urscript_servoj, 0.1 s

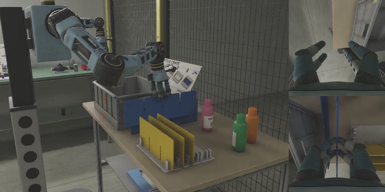R joints 26 51 -32 108 52 -93 124, 470 -287 170, 16 0 -99, -1 -100 0, 0, tips 19 -5 130, 19 7 131, -19 7 131, -19 -6 130. L joints 90 86 -92 98 -78 85 -78, 423 419 275, -1 -22 -97, 0 -97 22, 54, tips 19 35 131, 19 -35 131, -19 -35 131, -19 36 131. Torso joints 762. Base. Camera -139 -1371 525, 42 87 -27, 90 -44 -2
servoj([0.4474, 0.8896, -0.5534, 1.8930, 0.9007, -1.6195, 2.1728]) # right
rq_move(255) # right
set_thumb([0.019, -0.005, 0.130]) # right
set_index([0.019, 0.007, 0.131]) # right
set_middle([-0.019, 0.007, 0.131]) # right
set_ring([-0.019, -0.006, 0.130]) # right
servoj([1.5704, 1.4931, -1.6121, 1.7139, -1.3554, 1.4845, -1.3674]) # left
rq_move(131) # left
set_thumb([0.019, 0.035, 0.131]) # left
set_index([0.019, -0.035, 0.131]) # left
set_middle([-0.019, -0.035, 0.131]) # left
set_ring([-0.019, 0.036, 0.131]) # left
set_torso([0.762])
set_base([0.000, 0.000, 0.0000])

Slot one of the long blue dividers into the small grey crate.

servoj([0.5738, 0.8953, -0.5145, 1.9562, 1.0023, -1.7876, 2.1813]) # right
set_thumb([0.019, 0.016, 0.117]) # right
set_index([0.019, -0.024, 0.108]) # right
set_middle([-0.019, -0.024, 0.109]) # right
set_ring([-0.019, 0.024, 0.109]) # right
rq_move(130) # left
set_base([0.000, 0.000, 0.0001])
